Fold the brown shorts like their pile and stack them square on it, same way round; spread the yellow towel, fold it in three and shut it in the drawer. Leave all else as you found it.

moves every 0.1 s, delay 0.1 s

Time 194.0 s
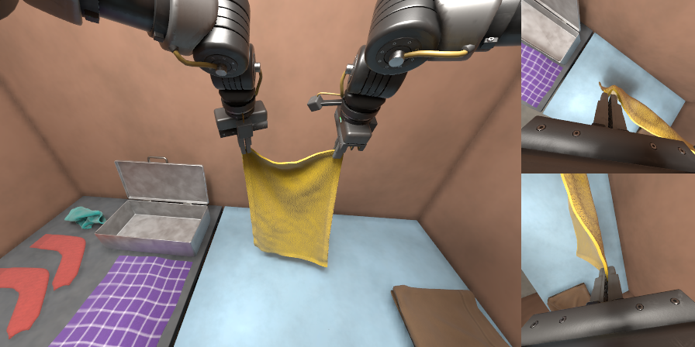C534 R550561360504592539510461592003e592493291 L490561366503594534596488524003e442482298 E506534

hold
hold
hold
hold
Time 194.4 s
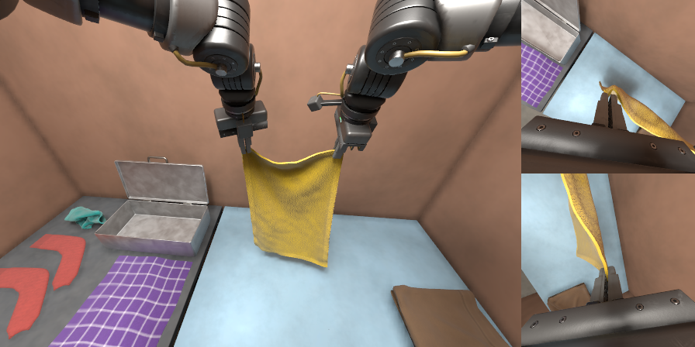C534 R550561360504592539510461592003e592493291 L490561366503594534596488524003e442482298 E506534

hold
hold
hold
B497500500
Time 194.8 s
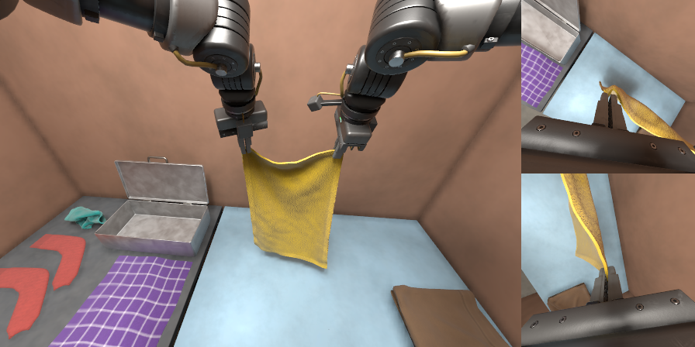C534 R550561360504592539510461592003e592493291 L490561366503594534596488524003e442482298 E506534

B486500500
B471500500
B460500500
B458500500
